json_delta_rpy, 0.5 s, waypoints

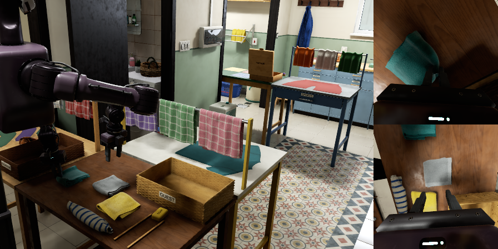R 392 -43 188, -1 12 -99, 99 15 1, 50. L 254 249 23, 11 -8 -99, -78 61 -14, 14. Base. Camera -319 -1223 839, 66 67 -34, 72 -69 3

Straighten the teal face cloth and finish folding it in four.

{"right": {"position": {"x": 0.2, "y": 0.1, "z": 0.0}}, "left": {"position": {"x": 2.8, "y": -1.6, "z": -1.4}, "rotation": {"roll": 0.4, "pitch": 0.0, "yaw": 0.0}, "grip": 0.07}, "base": {"forward": 0.1, "left": -0.2, "turn_left": 0.0}}
